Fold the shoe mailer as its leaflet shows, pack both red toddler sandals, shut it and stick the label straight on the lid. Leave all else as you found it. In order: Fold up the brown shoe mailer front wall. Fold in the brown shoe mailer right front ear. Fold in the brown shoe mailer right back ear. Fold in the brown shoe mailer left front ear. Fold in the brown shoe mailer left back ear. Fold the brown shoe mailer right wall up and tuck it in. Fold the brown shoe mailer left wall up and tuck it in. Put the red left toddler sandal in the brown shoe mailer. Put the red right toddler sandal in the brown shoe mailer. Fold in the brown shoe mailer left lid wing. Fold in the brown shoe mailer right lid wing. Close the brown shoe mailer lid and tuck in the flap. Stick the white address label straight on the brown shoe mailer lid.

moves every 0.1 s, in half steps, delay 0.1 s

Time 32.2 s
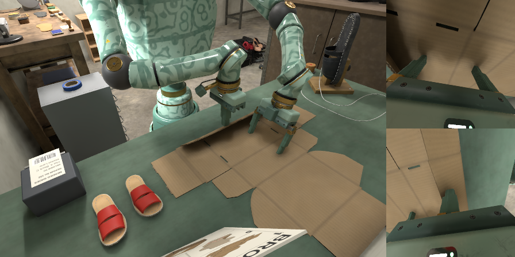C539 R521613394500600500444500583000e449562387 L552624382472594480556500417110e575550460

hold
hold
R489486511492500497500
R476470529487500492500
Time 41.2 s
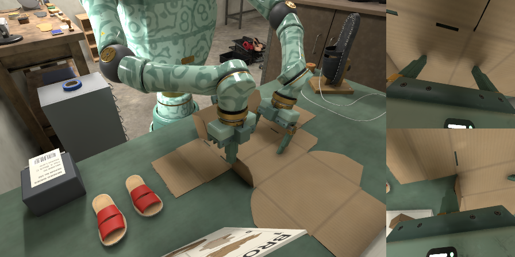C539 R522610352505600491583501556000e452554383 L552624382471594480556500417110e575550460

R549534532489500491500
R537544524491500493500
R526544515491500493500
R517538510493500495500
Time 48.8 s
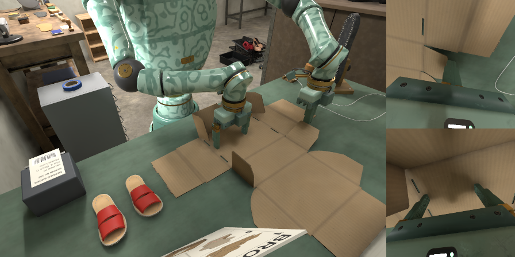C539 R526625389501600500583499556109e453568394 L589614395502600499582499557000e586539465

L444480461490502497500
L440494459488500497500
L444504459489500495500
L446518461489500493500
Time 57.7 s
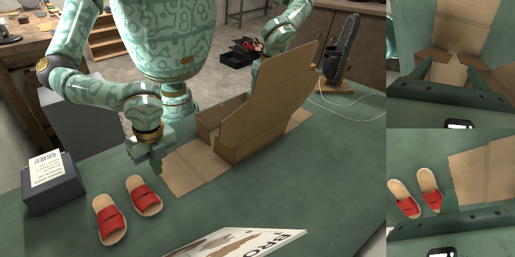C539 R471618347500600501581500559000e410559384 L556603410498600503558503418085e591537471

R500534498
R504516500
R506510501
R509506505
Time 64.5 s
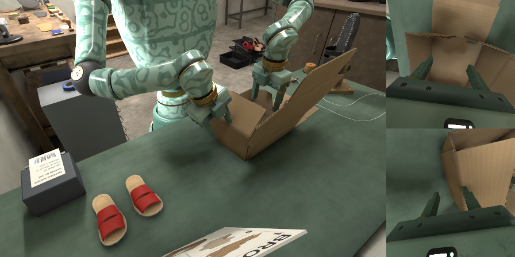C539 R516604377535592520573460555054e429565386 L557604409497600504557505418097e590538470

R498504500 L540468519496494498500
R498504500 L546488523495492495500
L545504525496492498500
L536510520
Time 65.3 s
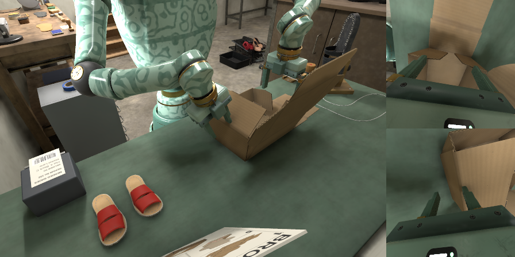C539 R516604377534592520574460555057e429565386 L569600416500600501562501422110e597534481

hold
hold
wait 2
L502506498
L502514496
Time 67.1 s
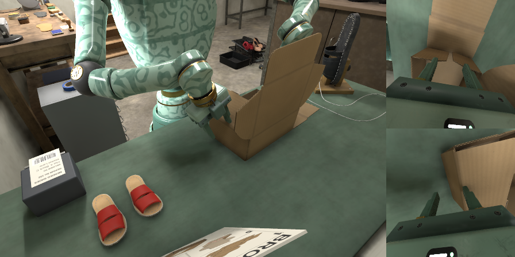C539 R516604377534592520574461555057e429565386 L569604415499600501564502423061e596537480

hold
hold
L502518502
hold
R504502502502498498500
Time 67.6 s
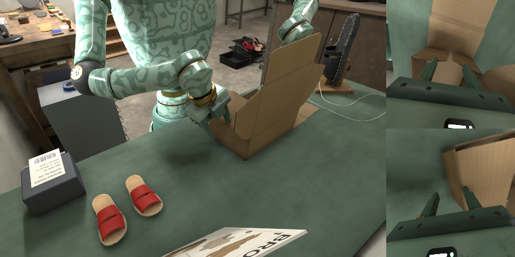C539 R516604377534592520574461555057e429565386 L569604415498600502563502423061e596537480

R513500508511494493500
R522496515520492488500
R530494520520496484500
R530498522516500482500
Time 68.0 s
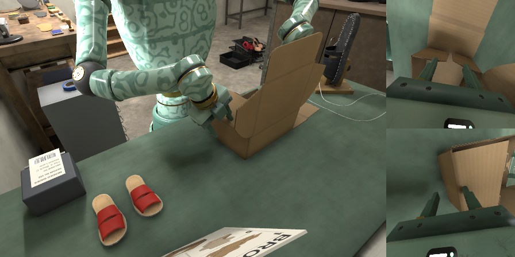C539 R518603379539587530569451554057e430565386 L569604415498600502563502423061e596537480

R528500521512500487500
R524506517504498496497
R519512510495498505500
R509516505490500513500
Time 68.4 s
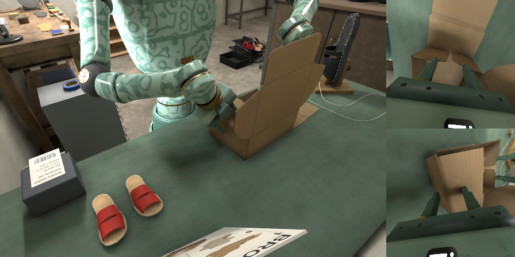C539 R523603383544583535565444551054e432568389 L569604415498600502563502423061e596537480

R504516500488500517500
R502516498488500517500
hold
R502506498498500504500
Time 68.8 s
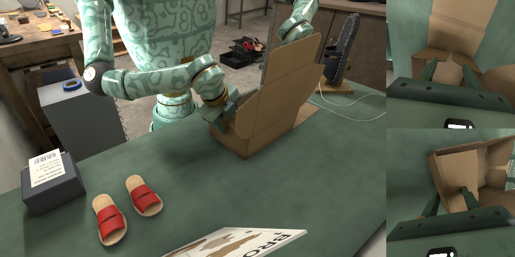C539 R524606384536589528570455555054e435566388 L569604415498600501563502423061e596537480

R500504498498500502500
hold
hold
R505520495489500511500
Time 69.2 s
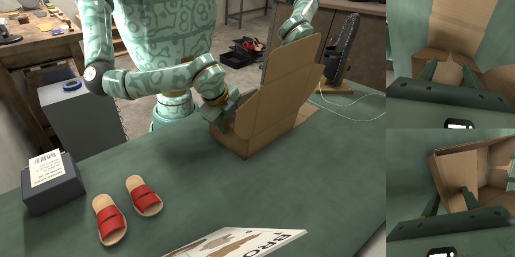C539 R524606384535590527571455555054e436566388 L569604415498600502563502423061e596537480

R507536491476502517500
R508540485472502517500
R504544480472502515493
R499546476472502515500
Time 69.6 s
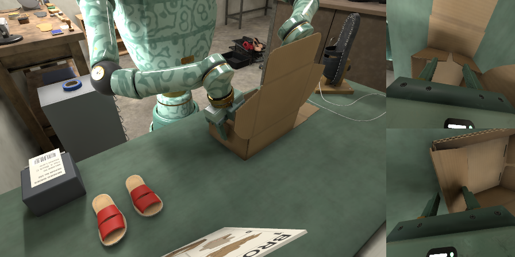C539 R525612382526596512575472560054e440566388 L569604415498600502563502423061e596537480

R497548475472504517494
R500542486476504519500
R501530494481504522500
R497518494486502516500
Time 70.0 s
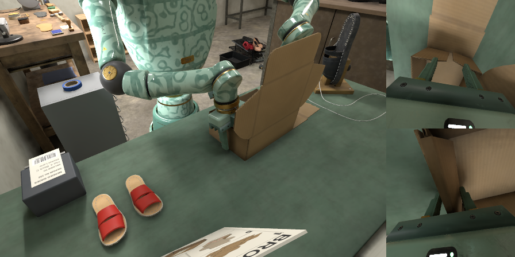C539 R526621379514599493578494562043e445567391 L569604415498600502563502423061e596537480

R491512491493502509500
R489508491
R489506489498500504464
R487506488
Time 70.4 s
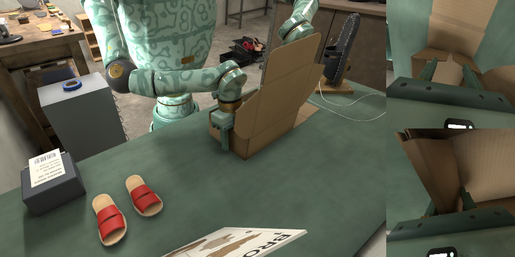C539 R526622379509599489579500561043e449567392 L570604415498600501563502423061e596537480

R491502493
R496504498
L500518504
hold
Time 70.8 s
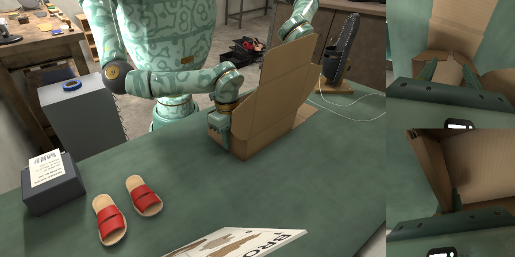C539 R523622377509599488580500560009e447567391 L569604415498600502563502423061e596537480

R502504502500500504497
hold
R502504502499498506510
R498502498492498513506
R493504493488500521500
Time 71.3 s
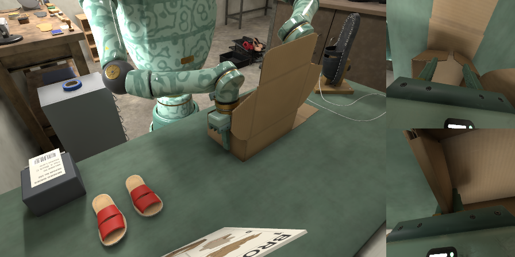C539 R523622377507599488579502561019e447567391 L570604415498600502563503423061e596537480

R493506493490500515500
R495516495
R496522496
R495528495500500504496
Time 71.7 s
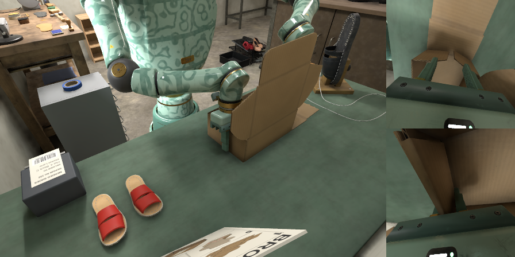C539 R523623377501598483579510561018e450566392 L570604415498600502563502423062e596537480

R495530495
R493532495
R493532495
hold
hold
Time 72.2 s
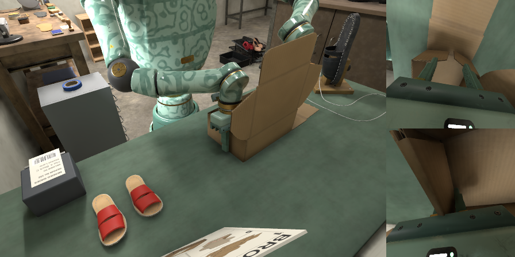C539 R523624377501599484579509561017e450566392 L570604415498600502563502423061e596537480

R493532493
R493532493495500505505
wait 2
R496530496498500502500
R496528496498500500510
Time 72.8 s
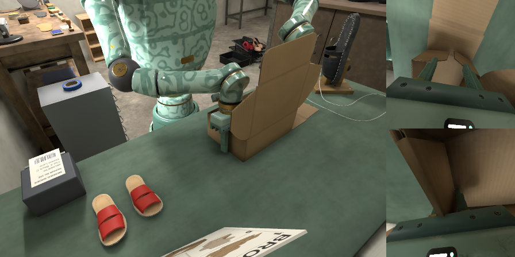C539 R522624376499598483579511561022e451566392 L570604415498600502563503423061e596537480

R500514498503500492500
R502502500508500487500
R500498498508500487500
R498500496
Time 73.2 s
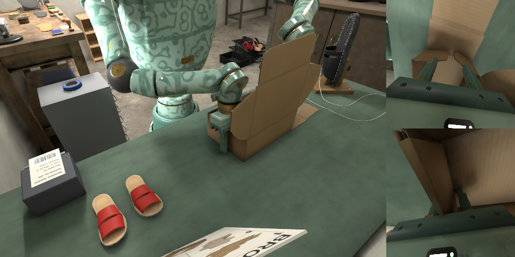C539 R523623377503599486579506561032e449567391 L570604415498600502563503423061e596537480

R500502498
hold
hold
R498510498500500498490 L489514495
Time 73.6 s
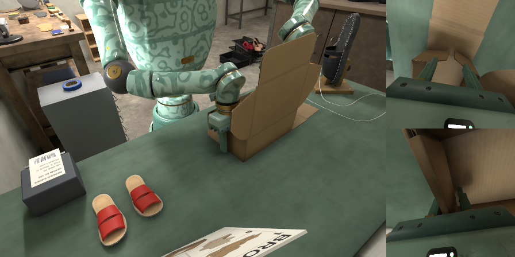C539 R523623377506599488579503561032e447567391 L570604415498600502563503423061e596537480

R498518498500500498476 L481508490
R498518498 L483496490
R494518497500500500497 L500482500502500500460
L539470529500496500460
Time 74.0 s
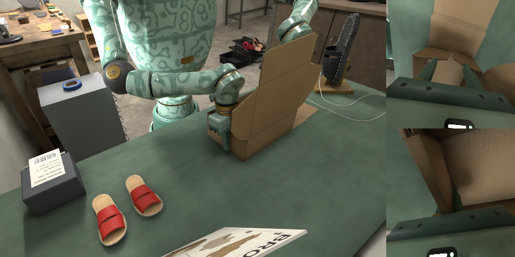C539 R523623377508599489579500561010e447567391 L567603414498600503563504423057e595537478

L574470557500488500460
L583488566500460500478
L573510563500430498500
L562526556502416498500
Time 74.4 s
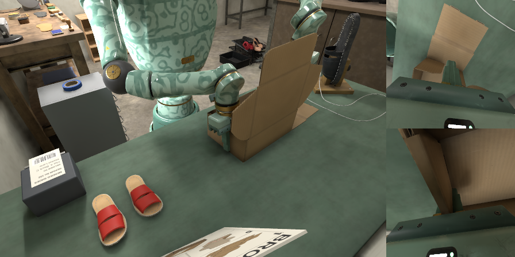C539 R523623377508599489579500561009e447567391 L582599426498600502579503439000e602532491

L554530551500410498500
L551532548500410498500
L549534548500410498500
L549536546500408496500
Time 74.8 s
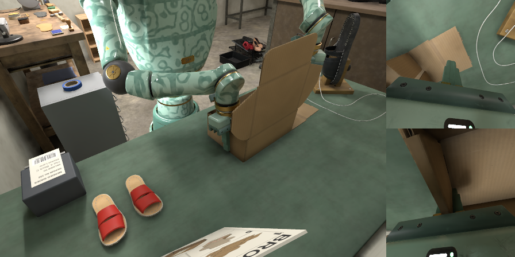C539 R523623377508599489579500561009e447567391 L594605437498600500600502502000e605532504

L547542544500414496500
L536568534500434498500
L524588523500458500500
L511566509500480500500
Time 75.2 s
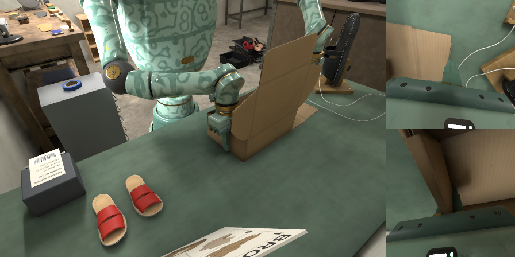C539 R523623377508599489579500561009e447567391 L603618446500600500583500556000e605534512

L502532500
L496514498
L496510498
L495506493
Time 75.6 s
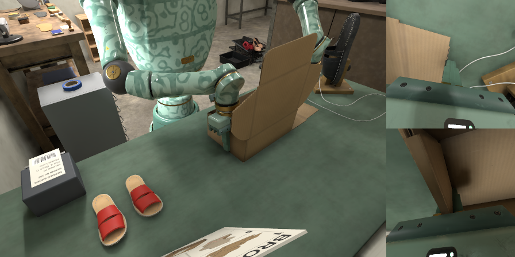C539 R523623377508599489579500561009e447567391 L604625447500600500580500560000e603538511

L491504491
L487504488500500500500
L487504490
hold
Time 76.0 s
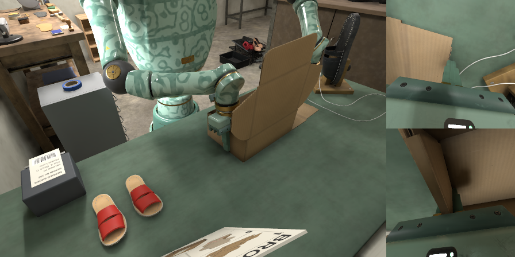C539 R523623377508599489579500561009e447567391 L603625446501600500579499561000e603539511

hold
L493504487
L496502483
L496498483
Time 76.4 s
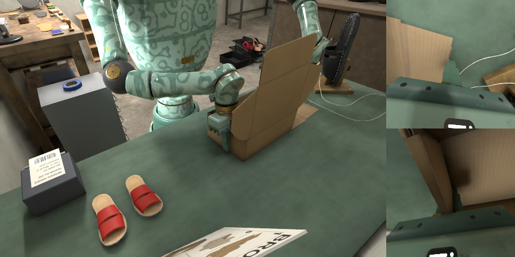C539 R523623377508599489579500561009e447567391 L603625446501600501579499561000e603539510

L495492487498500504500
L495484491493500507500
L493478491488500515500
L491474489486500520500
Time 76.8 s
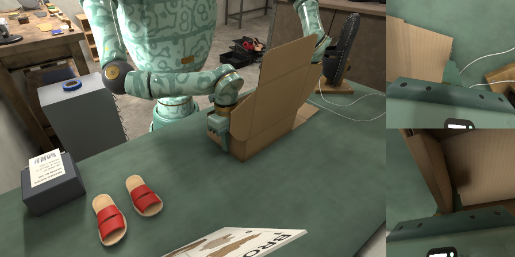C539 R523623376508599489580500560009e446567391 L603623445498600498579503561000e603538510

L487468488481500524500
L484464484479500528500
L478462481479500528500
L473462477479500528500
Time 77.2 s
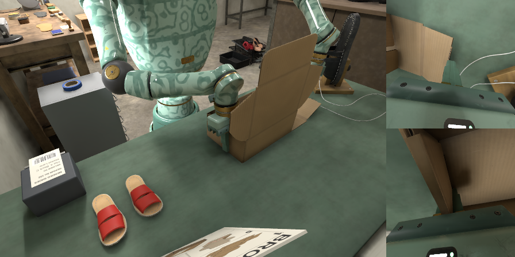C539 R523623376508599489580500560009e446567391 L602616443480597485577525559000e604536517

L469464472481500528500
L465472470481500526500
L464478468481500522500
L461480469486500516500
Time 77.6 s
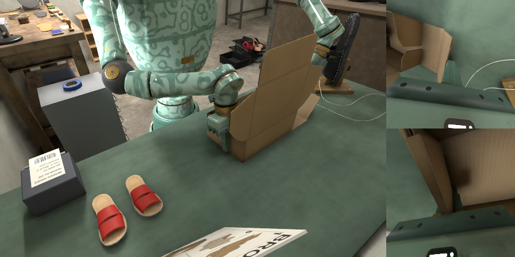C539 R523623376508599489580500560009e446567391 L595609439463588471570547554000e604535520

L465486472493500511500
L475520475500500504500e499510474
L483556476502500496500
L493568477505500493500
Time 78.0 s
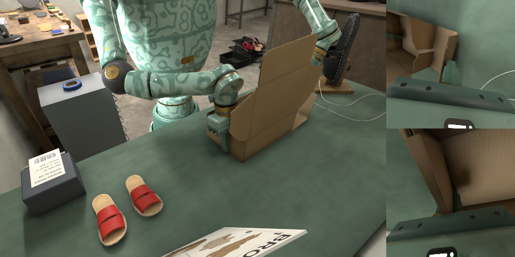C539 R523623376508599489580500560009e446567391 L589610433458585468567553552000e604537518

L496566481505500493500
L499544488503500494500
L499518494
L493486491
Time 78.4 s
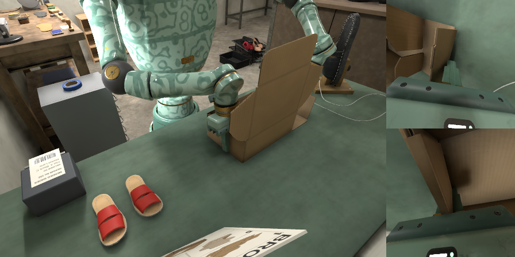C539 R523623376508599489580500560009e446567391 L589621430461587471569548553000e602543511

L487462488
L485450486495500505500
L482452484493500509524
L480464482493500509500
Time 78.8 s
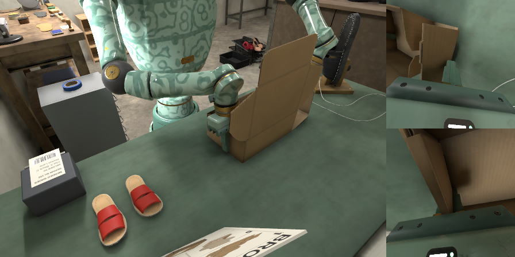C539 R523623376508599489580500560009e446567391 L586613428460586469568551552000e603540512

R500514502 L480474480493500507540
L487488486495500505534
L495498491
hold
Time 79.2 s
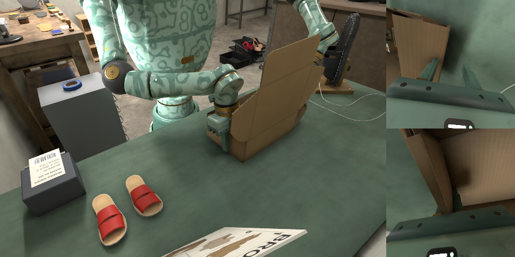C539 R523623376508599489580500560009e446567391 L583608426455583466566556550058e603539512

hold
hold
L479496475498500504500
L457488455493502509500
L449488450
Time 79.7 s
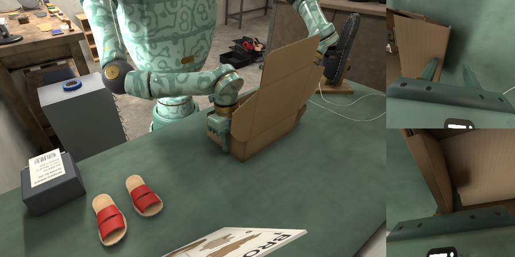C539 R523623376508599489580500560009e446567391 L581607424453581465565558549058e603540511

L451492456500500502500
L452488460502500498497
L458484465503498494500
L467488472503498494500e500486466
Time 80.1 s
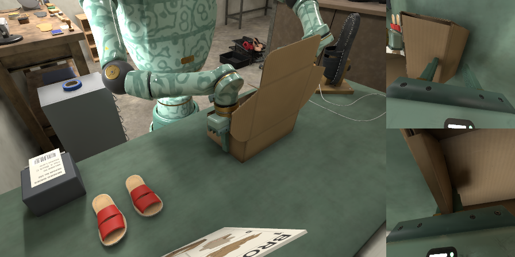C539 R523623376508599489580500560009e446567391 L570604414450579464563561547056e602541504

L474498479507500491500e498488466
L484512486514502484500e495490459
L491524493519500474500
L501530492516500468500
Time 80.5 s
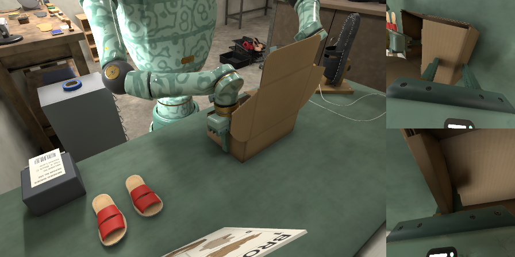C539 R523623376508599489580500560009e446567391 L564603410457584468568554550055e601539496

L509536491512500467500
L513542489510498469500
L517544490508498469492
L521546492506498468500
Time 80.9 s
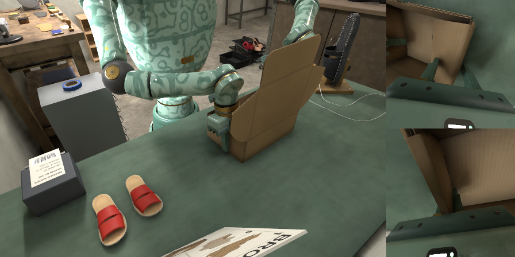C539 R523623376508599489580500560009e446567391 L565610408478595477577531555055e599538486

L527552497508496469494
L516540498511496471500
L506528499515496474500
L504518500512498483500
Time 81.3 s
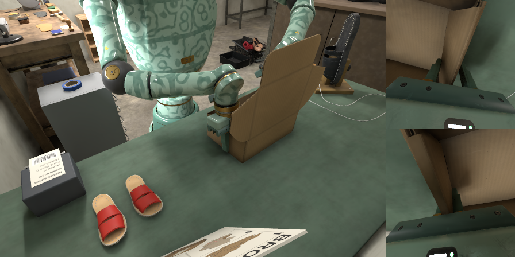C539 R523623376508599489580500560009e446567391 L568619407500599483580510559043e594540478

L505510505507500493500
L507504505502500496500
L507502505502500498465
L507500505
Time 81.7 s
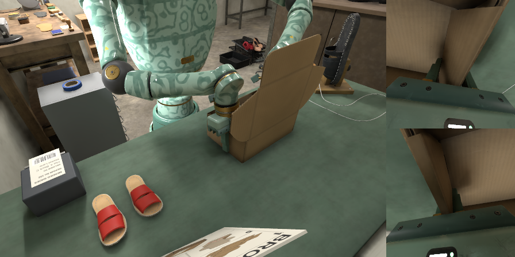C539 R523623376508599489580500560009e446567391 L569622407508599488580501560043e592540474

L509498505
L500496500
hold
hold
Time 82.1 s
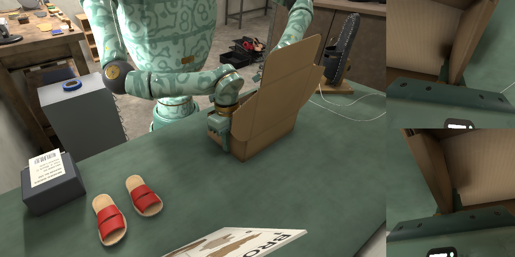C539 R523623377508599489580500560009e446567391 L570622408508599489580500560010e592540475

L498498500500500500497
hold
L498498498
hold
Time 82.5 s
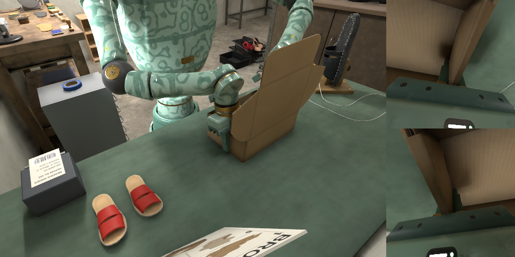C539 R523623377508599489580500561009e446567391 L570621408508599489580500560009e592540475

hold
L502498500505500491506
L506498503512500483500
L506508503510500485500
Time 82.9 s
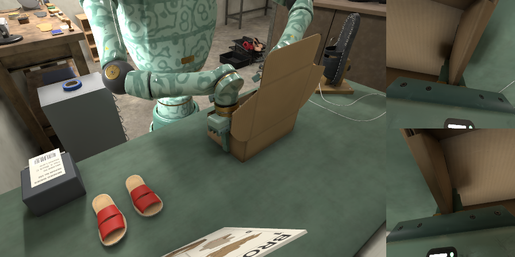C539 R523623376509599489580500561009e446567391 L570621408510599490580498560010e592539474

L504516500
L502522500
L502524502
L502526502
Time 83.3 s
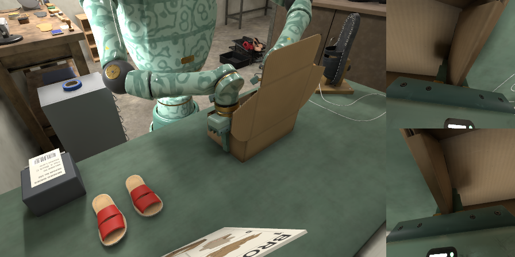C539 R523623377508599489580500560009e447567391 L571622408516599494580491559017e590540472

L502528502
hold
hold
hold
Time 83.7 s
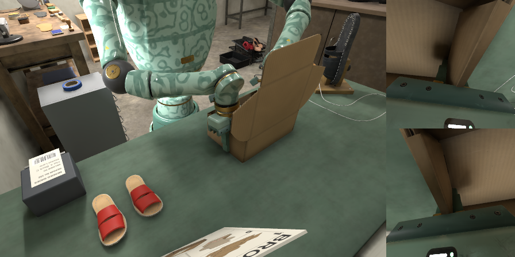C539 R523623377508599489580500560009e447567391 L571623409516599495580491560017e590540471

L504526500
hold
L504526500
L504526500500500498505
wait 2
